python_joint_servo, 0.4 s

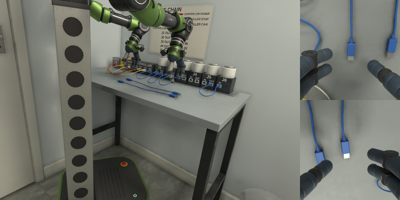R joints -29 -12 99 -4 -114 -1, 330 -98 906, 22 6 -97, 83 51 22, 46, tips 0 -32 146, 12 31 147, -12 31 147. L joints -2 -32 111 18 -114 32, 182 194 906, 0 5 -100, -88 -47 -3, 46, tips 0 32 146, 12 -31 147, -12 -31 147. Torso joints 828. Base. Camera -99 -835 1062, 36 88 -32, 93 -35 8
right.servo_j([-0.514, -0.212, 1.728, -0.071, -1.994, -0.020])
right.gripper.move(0.046)
right.move_thumb(0.000, -0.032, 0.146)
right.move_index(0.012, 0.031, 0.147)
right.move_middle(-0.012, 0.031, 0.147)
left.servo_j([-0.026, -0.557, 1.940, 0.308, -1.987, 0.563])
left.gripper.move(0.046)
left.move_thumb(0.000, 0.032, 0.146)
left.move_index(0.012, -0.031, 0.147)
left.move_middle(-0.012, -0.031, 0.147)
torso.move(0.828)
base.move(0.000, 0.000, 0.000)

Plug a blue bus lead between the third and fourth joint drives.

right.servo_j([-0.514, -0.160, 1.621, -0.073, -1.995, -0.025])
right.gripper.move(0.037)
right.move_thumb(0.000, -0.027, 0.146)
right.move_index(0.012, 0.026, 0.147)
right.move_middle(-0.012, 0.026, 0.147)
left.servo_j([-0.015, -0.538, 1.872, 0.312, -1.944, 0.564])
left.gripper.move(0.037)
left.move_thumb(0.000, 0.027, 0.146)
left.move_index(0.012, -0.025, 0.147)
left.move_middle(-0.012, -0.025, 0.147)
